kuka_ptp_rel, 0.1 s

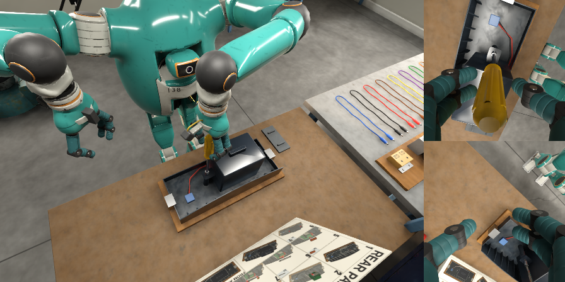R joints 111 96 -84 122 115 -94 -85, 337 -316 295, 0 0 -100, -69 72 0, 40, tips 0 -29 145, 12 28 147, -12 28 146. L joints 113 25 -76 74 -74 92 -92, 452 -69 269, 2 -2 -100, -97 -26 -1, 38, tips 0 28 145, 12 -27 146, -12 -27 146. Torso joints 486. Base. Camera 704 -227 742, -46 31 -83, 47 88 6

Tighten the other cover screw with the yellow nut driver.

R: GRIP(40.2)
L: PTP_REL {A1 0.52, A2 0.17, A3 -0.89, A4 0.02, A5 0.65, A6 -0.52, A7 12.17}
L: GRIP(38.6)
